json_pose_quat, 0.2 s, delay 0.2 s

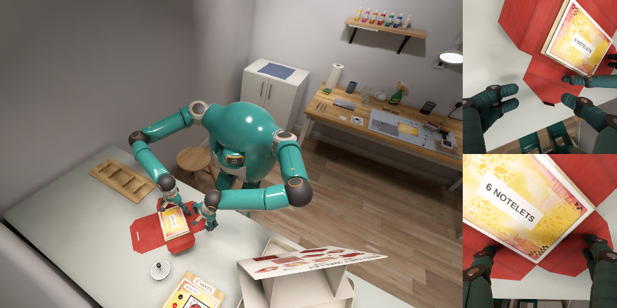R 425 -123 16, -13 -3 -99, 12 -99 1, 126, tips 0 -75 146, 12 74 147, -12 74 147. L 434 41 74, -7 -30 -95, -19 -93 31, 59, tips 0 39 137, 12 -38 138, -12 -37 138. Base. Camera 857 366 981, -66 -32 -68, -50 86 7
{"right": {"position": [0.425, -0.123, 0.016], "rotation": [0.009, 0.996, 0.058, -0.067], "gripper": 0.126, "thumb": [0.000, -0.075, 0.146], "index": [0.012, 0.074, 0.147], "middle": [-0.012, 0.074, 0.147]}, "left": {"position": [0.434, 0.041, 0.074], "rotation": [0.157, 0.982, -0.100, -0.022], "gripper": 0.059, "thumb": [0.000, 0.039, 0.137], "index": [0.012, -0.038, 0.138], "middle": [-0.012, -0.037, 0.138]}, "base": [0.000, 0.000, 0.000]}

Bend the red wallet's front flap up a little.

{"right": {"position": [0.424, -0.124, 0.006], "rotation": [0.010, 0.996, 0.059, -0.072], "gripper": 0.117, "thumb": [0.000, -0.072, 0.146], "index": [0.012, 0.067, 0.149]}, "left": {"position": [0.365, 0.025, 0.058], "rotation": [0.153, 0.950, -0.258, -0.086], "thumb": [0.000, 0.039, 0.136], "index": [0.012, -0.037, 0.138]}}
